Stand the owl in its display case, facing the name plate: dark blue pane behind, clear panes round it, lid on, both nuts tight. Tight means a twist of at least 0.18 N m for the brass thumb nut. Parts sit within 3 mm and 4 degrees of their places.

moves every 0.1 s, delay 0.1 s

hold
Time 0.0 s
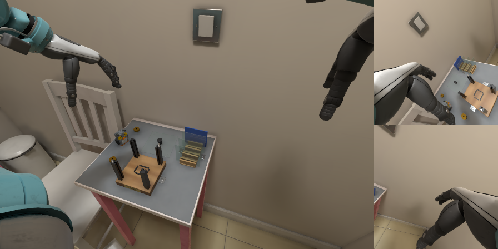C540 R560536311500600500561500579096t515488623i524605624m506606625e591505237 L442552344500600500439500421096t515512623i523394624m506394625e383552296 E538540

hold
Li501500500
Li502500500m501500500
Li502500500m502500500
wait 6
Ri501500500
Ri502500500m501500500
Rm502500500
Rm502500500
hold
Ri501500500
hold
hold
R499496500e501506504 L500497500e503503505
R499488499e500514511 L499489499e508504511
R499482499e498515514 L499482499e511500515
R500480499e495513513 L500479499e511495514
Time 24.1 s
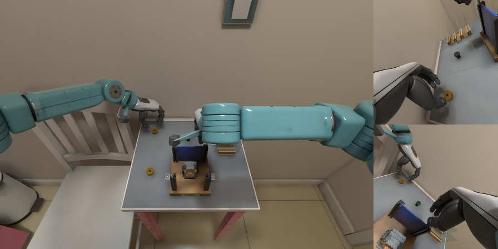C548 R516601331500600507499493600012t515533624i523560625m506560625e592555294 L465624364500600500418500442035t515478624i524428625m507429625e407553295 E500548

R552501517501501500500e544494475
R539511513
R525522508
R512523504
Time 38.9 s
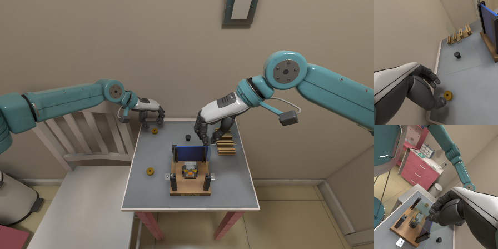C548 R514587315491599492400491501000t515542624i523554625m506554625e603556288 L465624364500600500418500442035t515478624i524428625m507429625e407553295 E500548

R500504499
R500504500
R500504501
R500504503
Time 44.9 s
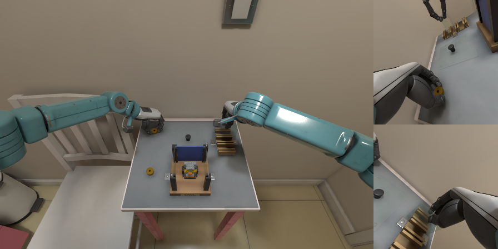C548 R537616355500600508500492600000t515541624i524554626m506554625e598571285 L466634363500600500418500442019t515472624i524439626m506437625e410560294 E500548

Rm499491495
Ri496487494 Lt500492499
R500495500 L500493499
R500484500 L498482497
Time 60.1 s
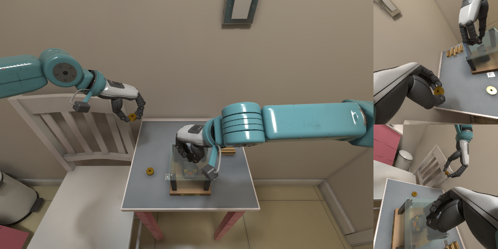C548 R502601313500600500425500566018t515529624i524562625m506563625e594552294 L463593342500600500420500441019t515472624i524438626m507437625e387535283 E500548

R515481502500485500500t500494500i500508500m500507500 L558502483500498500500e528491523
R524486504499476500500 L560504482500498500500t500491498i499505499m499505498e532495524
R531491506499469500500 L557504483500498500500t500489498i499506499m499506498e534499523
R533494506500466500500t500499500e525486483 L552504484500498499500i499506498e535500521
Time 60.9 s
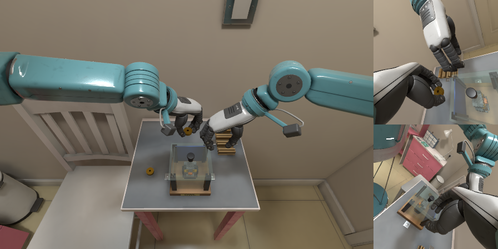C548 R526594318500600500401500489031t515524624i524569625m506570625e609544285 L505596329500600500423500437019t514472624i524438626m506437625e416534300 E500548

R540495506500456500500 L533511490e530507508
R538495506500458500500 L519512494500499500500
R535496505500462499500 L508510497
R526498504500471498500 L501507499
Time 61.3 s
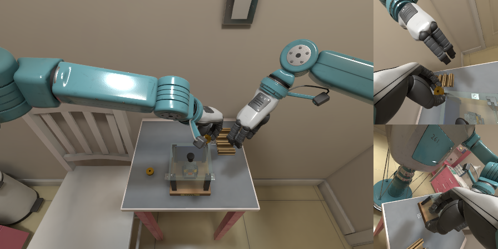C548 R543592321499600501427499432031t515524624i524569625m506570625e606545287 L515601326500600500424500435019t515472624i524438626m506437625e425536302 E500548

R517498503500481498500
R509499501500490499500 L500502500
L500501500
hold
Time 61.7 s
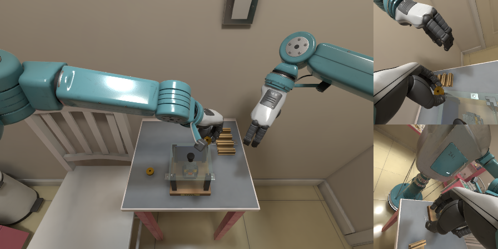C548 R547591321499600500436500423031t515524624i524569625m506570625e605545289 L515602327500600500424500435019t515472624i524438626m506437625e425537303 E500548

hold
L500500500
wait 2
L500501500
L500503500
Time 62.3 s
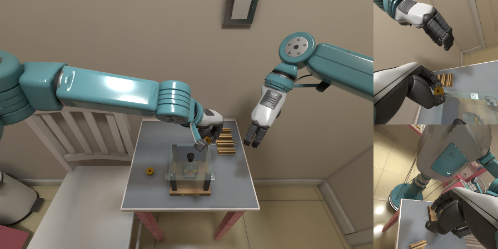C548 R547591321500600500436500423031t515524624i524569625m506570625e604545289 L515602327500600500424500435019t515472624i524438626m506437625e425537302 E500548

L500505500
L500505500
L500504500
L500504500
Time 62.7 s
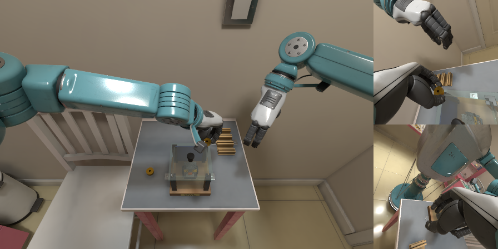C548 R547591321500600500436500423031t515524624i524569625m506570625e604545289 L515604327500600500424500435019t515472624i524438626m506437625e425539302 E500548

L500504500
hold
Lt500490498i499505499
L500500500t500489497m500505499
hold
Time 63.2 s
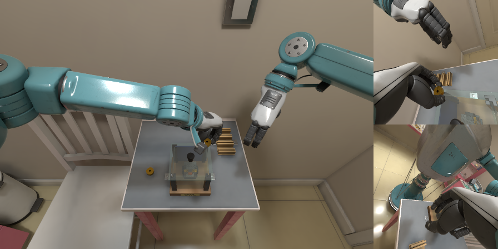C548 R547591321500600500436500423031t515524624i524569625m506570625e604545289 L515605327500600500424500435019t514472624i524438626m506437625e426539303 E500548

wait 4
Lt500494499i500503499m500503499
Lt500499500i500501500m500501500
Lt500501500i500499500m500499500
Lt500501500i500498500m500498500
Lt500502500i500497500m500497500
Lt500502500i500497500m500497500
Lt500507500i500491500m500493500
Lt501504500
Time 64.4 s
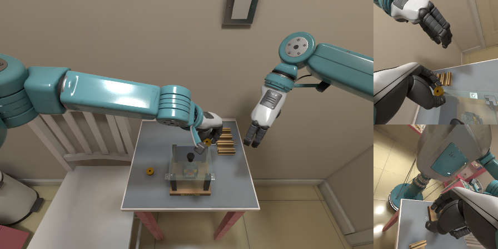C548 R547591321500600500436500423031t515524624i524569625m506570625e604545289 L515605327500600500424500435026t514475624i524435626m506433625e426539303 E500548

hold
hold
hold
hold
L500495500
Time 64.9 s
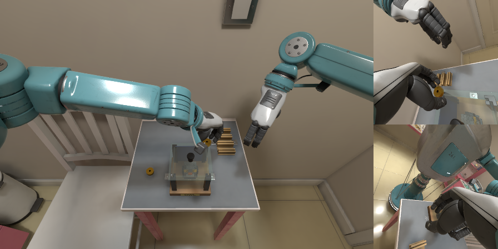C548 R547591321500600500436500423031t515524624i524569625m506570625e604545289 L515605327500600500424500435036t515479624i524427626m506428625e426539303 E500548

L499483500
L496474500i500501500
L489471498
L477480496500501500500
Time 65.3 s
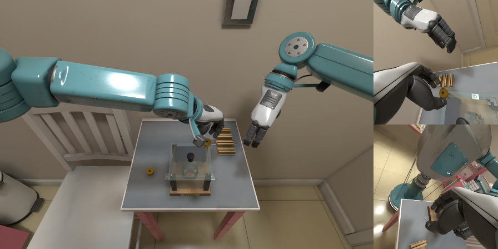C548 R547591321499600500436500423031t515524624i524569625m506570625e604545289 L512594326500600500424500436036t515479624i524428626m506428625e423534302 E500548

L463495494500502500500e464494489
L452510491500503500500e454501484
L445518489499503500500e448507478
L441522489499503500500e446510472
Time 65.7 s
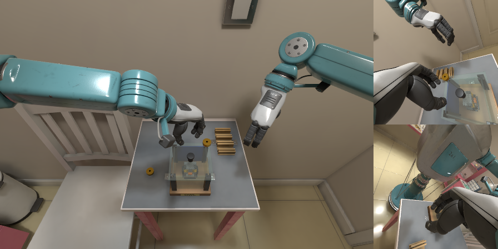C548 R547591321499600500436500423031t515524624i524569625m506570625e604545289 L494598323500600500421501438036t515479624i524428626m506428625e405534295 E500548

L440522489500503500500e449509467
L444525489500503501500
L455532491499503501500
L469538494
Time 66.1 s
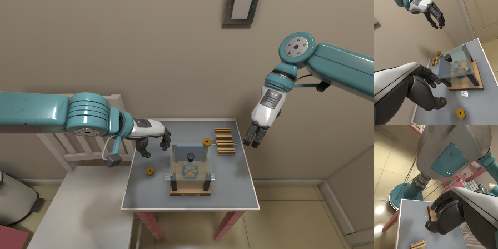C548 R547591321499600501436500423031t515524624i524569625m506570625e605545289 L470611318500600500419500442036t515479624i524428626m506428625e386539282 E500548

L484540498
L495535499500500500500
L499524500
L500513500
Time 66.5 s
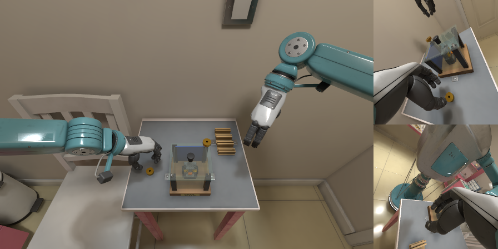C548 R547591321500600500436500423031t515524624i524569625m506570625e604545289 L467623318500600500418500442036t515479624i524428626m506428625e385547280 E500548

L501506500
L501503500
hold
hold
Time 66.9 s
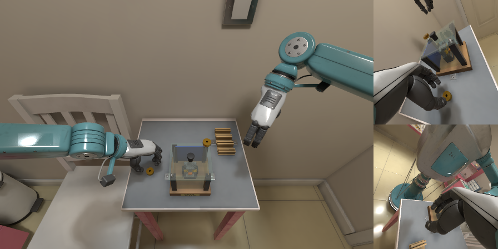C548 R547591321500600500436500423031t515524624i524569625m506570625e604545289 L468624318500600500418500442036t515479624i524428626m506428625e385548280 E500548

L499510500
L499521499
L499524499e505511502
L500520500t500497500i500504500m500503500
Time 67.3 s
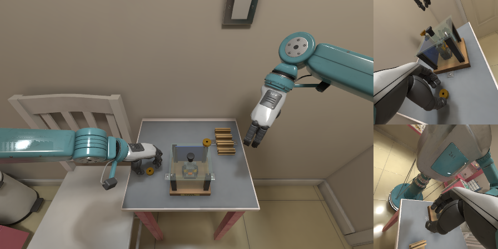C548 R547592321500600500436500423031t515524624i524569625m506570625e604545289 L467631317500600500418500442036t515479624i524428626m506428625e386551281 E500548

L500512500t500495500i500507500m500505500
L500506500t500495500m500505500
L500502500t500496500i500507500m500505500
Lt500496500i500507500m500505500
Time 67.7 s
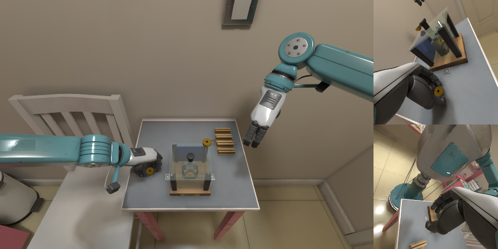C548 R547592321500600500436500423031t515524624i524569625m506570625e604545289 L467635318500600500418500442024t515474624i524435626m506433625e387553281 E500548

Lt500496500i500507500m500505500
Lt500501500i499501499m500505500
Lt500497499i499504498m500501499
Lt501492498i499506498m500502499
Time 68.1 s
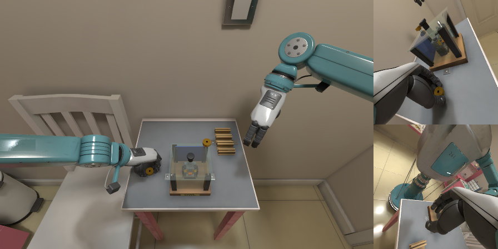C548 R547592321500600500436500423031t515524624i524569625m506570625e604545289 L467635318500600500418500442021t515475625i524439626m506438626e387553281 E500548

Lt501486497i499507498m500503498
Lt501486496i499508498m500504498
Lt501487497
R496500501500496500500 L500494500m500505498
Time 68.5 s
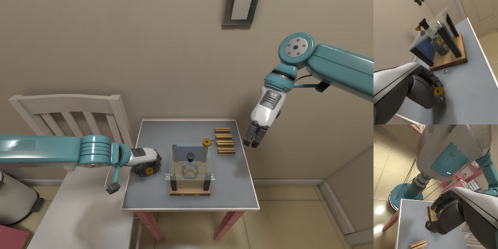C548 R547592321500600500436500423031t515524624i524569625m506570625e604545289 L467635318500600500418500442019t515472624i525439626m506437625e387553281 E500548

R490501502500489500500 L500483500i498508498
R481502503500479500500 L501468499
R474503504500470500500 L503455498
R467503505500464500500e449495526 L511448492500499500500
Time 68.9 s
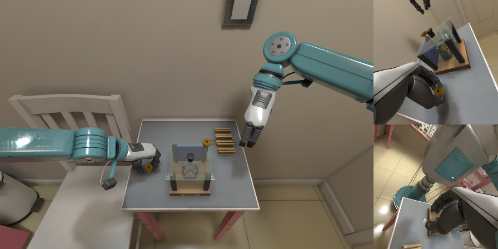C548 R540592322499600500459500409031t515524624i524569625m506570625e594546295 L468623317500600500419500442019t515472624i525439626m506437625e385547280 E500548

R464504506500460499500e442484524 L522449483500498500500e503477506
R463503506501458499500e438475519 L529453477500497500500
R464503506501458500500e437479513 L533457474500496500500
R467505506501462500500e443491507 L532465475499496500500
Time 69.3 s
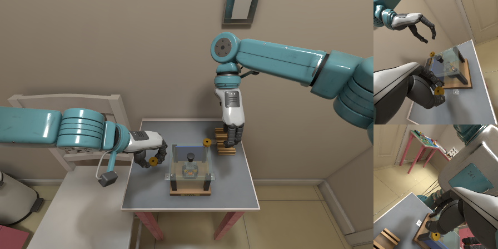C548 R525594325500600500518500402031t515524624i524569625m506570625e568538303 L479602308500600501421501439019t515472624i525439626m506437625e388538284 E500548

R471507505500468500500e452500502 L528475479499497500500
R479510504500476500500 L521490484500498500500
R488514502501485500500 L514507489500498500500
R494516501501493500500 L509516494
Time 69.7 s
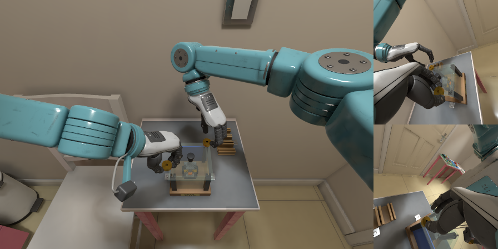C548 R515599326500600500553500415031t515524624i524569625m506570625e553539304 L488598301500600500424500435019t515472624i525439626m506437625e397537291 E500548

R498516500 L504515498
R499514500 L501510499
R500511500 L500505499
R500507500 L500502500
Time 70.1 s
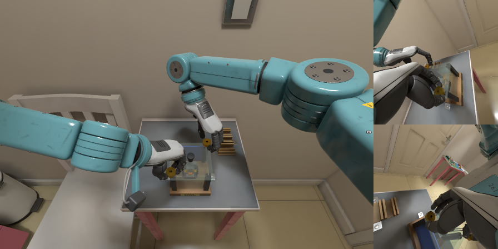C548 R515604326500600500553500415031t515524624i524569625m506570625e551543303 L489602300500600500424500435019t515472624i525439626m506437625e398541292 E500548

hold
hold
R500500500 L500501500
hold
L500500500
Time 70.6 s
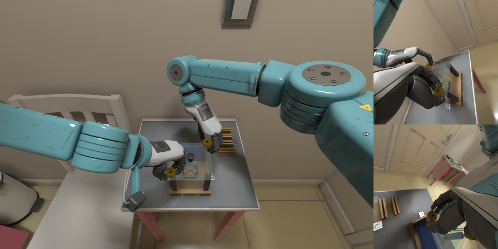C548 R515604326500600500553500415031t515524624i524569625m506570625e551543303 L489602301500600500424500435019t515472624i525439626m506437625e398541291 E500548

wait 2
Rt500505500i500495500m500495500 L500501500t503487497m500504499
Ri500491500 L500503500
Rt500505500i500496500m500495500 L501504500
Rt500499500i500496500m500495500 L501504500
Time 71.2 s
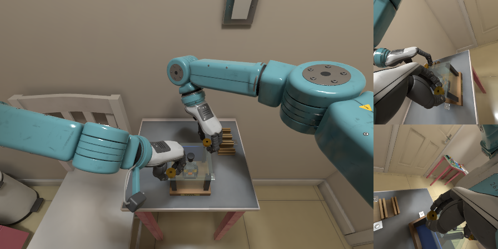C548 R515604327500600500553500415023t515527625i524564625m506565625e551543303 L489603301500600500424500435019t516472624i525439626m506437625e398542292 E500548

Rt500503500i500499500m500499500 L500505500
Rt501507498i499496499m500498499 L500505500
Rt501513497i499495498m500497498 L500504500
Ri499494498m500496498 L500500500
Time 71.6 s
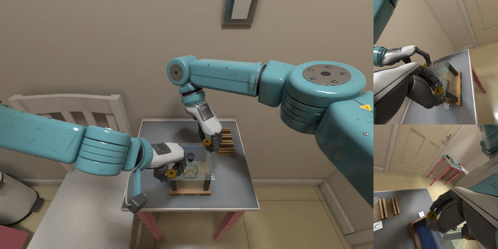C548 R515604327500600500553500415021t515527624i524563625m506563625e551543303 L489605301500600500424500435019t516472624i525439626m506437625e398543292 E500548

Rt501510498i499495499m500497499
Lt501488497
hold
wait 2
R500500499500525500500t501508498i500496499m500498499 L500501499500519500500
